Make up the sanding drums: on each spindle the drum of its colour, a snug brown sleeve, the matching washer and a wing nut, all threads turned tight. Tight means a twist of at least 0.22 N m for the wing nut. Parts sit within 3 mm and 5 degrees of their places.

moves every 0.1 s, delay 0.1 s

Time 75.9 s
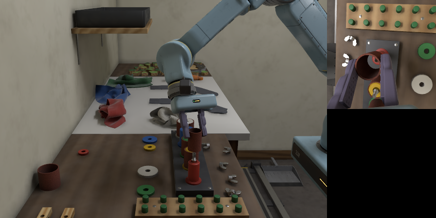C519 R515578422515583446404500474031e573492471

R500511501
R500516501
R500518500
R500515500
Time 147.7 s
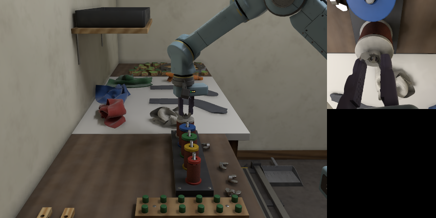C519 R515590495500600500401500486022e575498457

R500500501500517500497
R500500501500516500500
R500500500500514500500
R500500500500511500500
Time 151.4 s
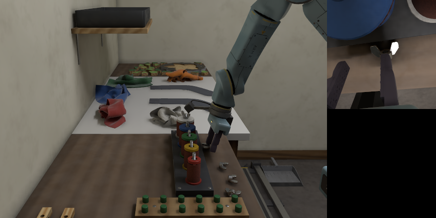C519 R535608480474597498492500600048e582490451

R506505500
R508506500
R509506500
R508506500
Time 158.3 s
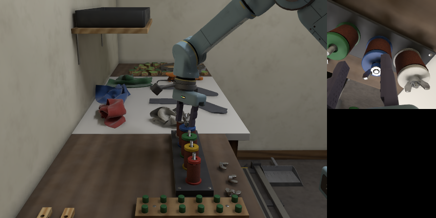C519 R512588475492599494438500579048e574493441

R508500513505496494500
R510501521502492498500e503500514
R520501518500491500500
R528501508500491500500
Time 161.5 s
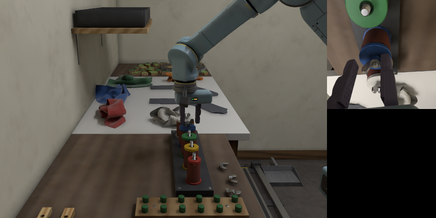C519 R514590478500600500402500482034e577494451

R523500514500491500500
R528500496500491500500
R520500480501490500500
R506500471500490500500
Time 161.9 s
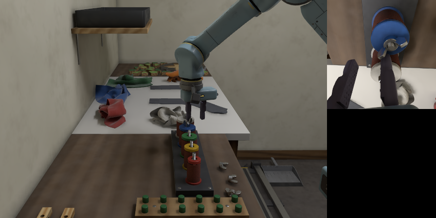C519 R523590481500600500405500469034e583489452

R488500476500491500500
R477500489500491500500
R477500501500490500500
R484500509500491500500
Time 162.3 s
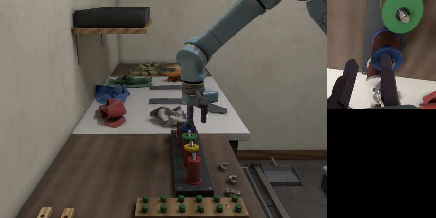C519 R518590474500600500411500455034e580491450

R493500509500495500500
R497500505
hold
R500500501
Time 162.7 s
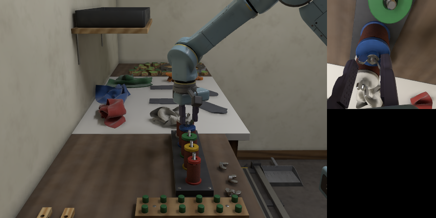C519 R515590476500600500414500449034e579493452

R500500501500502500487
R501500502500509500500
R501500503500518500500
R501500503500524500500
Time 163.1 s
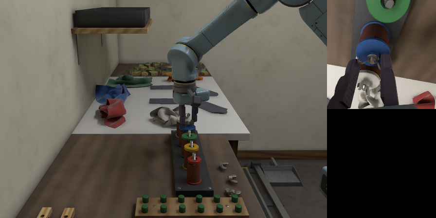C519 R515590477500600500410500457023e578493451

R500500503500527500500
R500500502500524500500
R500500502500520500500
R500500502500518500500
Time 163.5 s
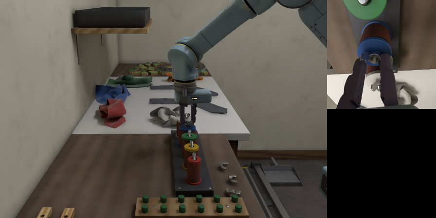C519 R515590477500600500401500489022e577493449

R500500502500517500497
R500500502500513500500
R500500501500510500500
R500500501500506500500
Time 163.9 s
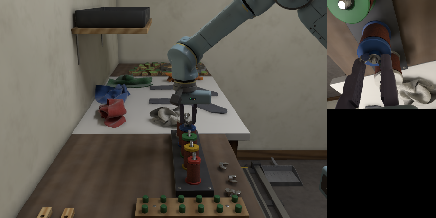C519 R515590478500600500401500514023e576493447

hold
hold
R500500501500497500510e502499504
R500500501501493500506e502499505
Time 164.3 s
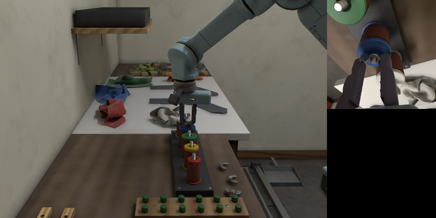C519 R515590478500600499401500516023e576493448

R499497501501494500500
R499493500500497500500
R501484498500497500500
R504478493500494500500
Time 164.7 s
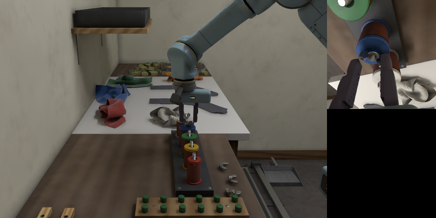C519 R515588478500600500400500508029e578492448

R511482483500484500500
R518493473500473500519
R525507465500464500500
R529519460500458499500
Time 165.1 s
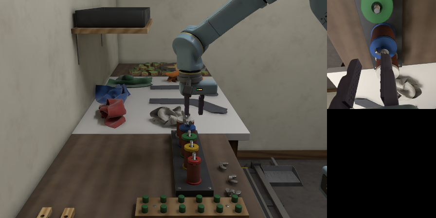C519 R521582469499600500403499477036e586485444

R530527458500456499500
R531531457500456500500
R528534461500460500500
R524535467500466500500
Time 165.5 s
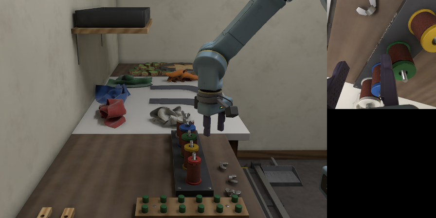C519 R534594451500600500437500423048e588483442

R516529477500477500500
R510520487500486500500
R504510495
R501503498
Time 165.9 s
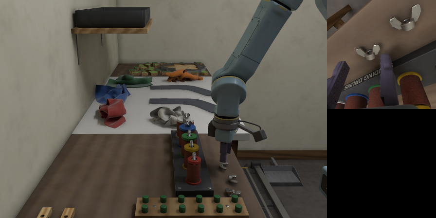C519 R540606443500600500464500407048e584485442

R501500500500500500500
R500500500
hold
R500502500
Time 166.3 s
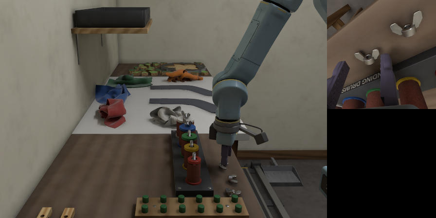C519 R541606442500600500464500407048e584485441

R500506500
R500511500
R500514501
R500513502
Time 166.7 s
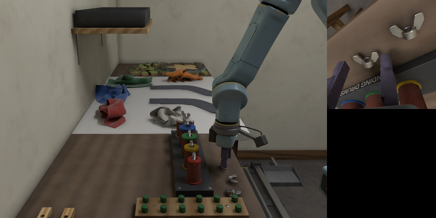C519 R541609442500600500464500407048e581487442

R501509502
R501505502
R501502502
hold
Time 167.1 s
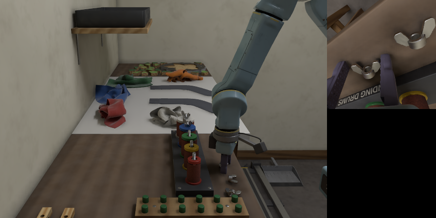C519 R541613443500600500464500407048e579489443

hold
R499500500500500500482
hold
hold
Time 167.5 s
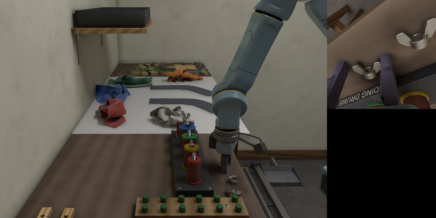C519 R541613443500600500464500407044e579489443

hold
hold
hold
R500495501499505497490
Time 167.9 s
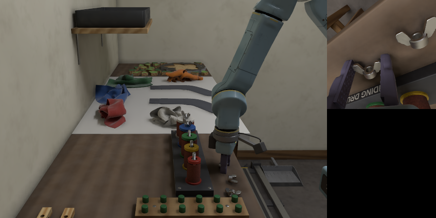C519 R541613443500600500464500407037e579489443

R499490503497512494500
R496483505493521489500
R494478506490528486500e504503520
R493476506486533485500
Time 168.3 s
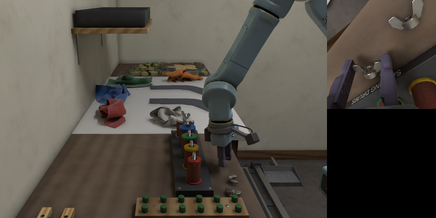C519 R540607445511599492443499418037e581489445

R492476506483536485500
R490478505481537487500
R489479506480537490500
R488479507478537493500
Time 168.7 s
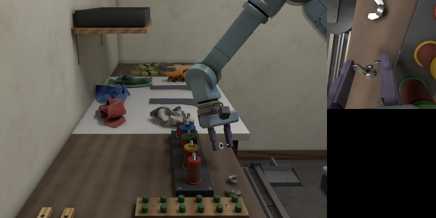C519 R535596448516588454406500466037e583492458

R487480507477537496500
R485481507477538500500
R485481508477538503500
R485482509479536506500
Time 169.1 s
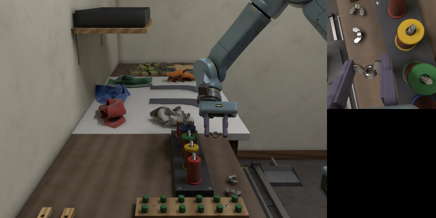C519 R529587451483566427402500522037e590492469

R485484510481534508500e524499523
R486487510483532510500e523500523
R488489511485530511500e518501518
R488491510487528511500e513502514
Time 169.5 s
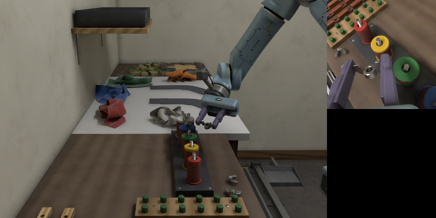C519 R522580455441541431424499565037e598492478

R490493511489527512500e505503507
R491495511491527512500e494502498
R490498511492527513500e484505495
R489504513493529516500e478517504
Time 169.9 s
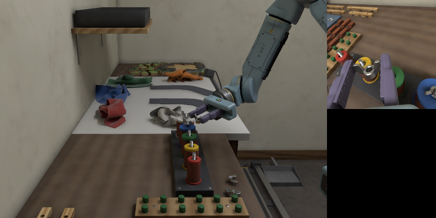C519 R518577460412518456456500590037e597493478

R491511513495528515500e477528514
R495514510498520511500
R498513505499511506500
R500508501499505502500
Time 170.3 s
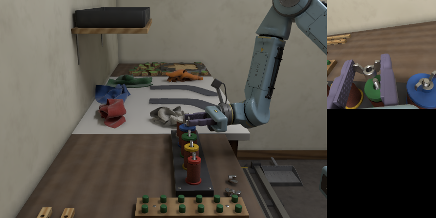C519 R515582464401501484484500599037e590502483

hold
R500500499
hold
hold
hold
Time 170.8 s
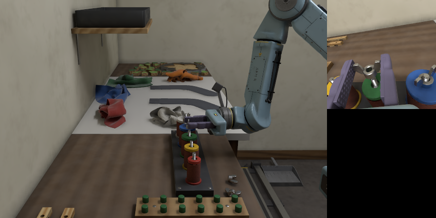C519 R515583464401500486486500599037e588505484

R500501500
R500502500
R500503500
R500504499
R500505499
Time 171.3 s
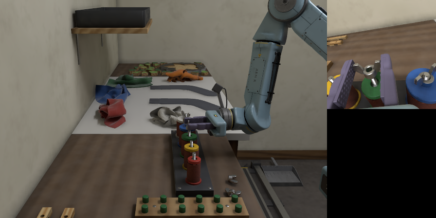C519 R515584464401500486486500599037e587506485

R500504500
R500504500
R500505500
R500505500
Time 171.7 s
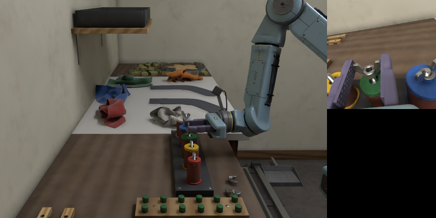C519 R515586464401500486486500599037e586508486

R500504500500500501500
R500503500
hold
hold
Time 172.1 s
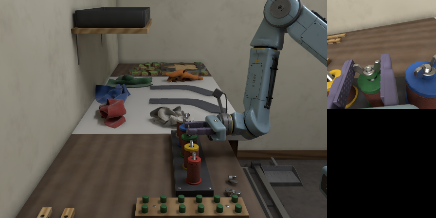C519 R515587464401500486486500599037e586509487

R500500500500500500511
hold
R499498501
R499496501501499498500
R499491500502496493500
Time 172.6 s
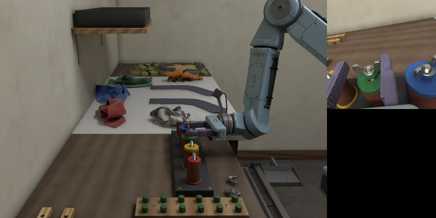C519 R515587465401500486486500599048e586509487

R499487499502493487500
R499489497504490480500e512457458
R499493495506487475500e508459448
R499495495507487474500e509467455
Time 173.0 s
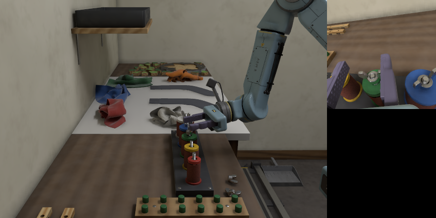C519 R514583464406523474473500596048e591492470

R500497497508489476500
R500500497509490478500
R499501496509491479486
R499502497509492479500e496493476
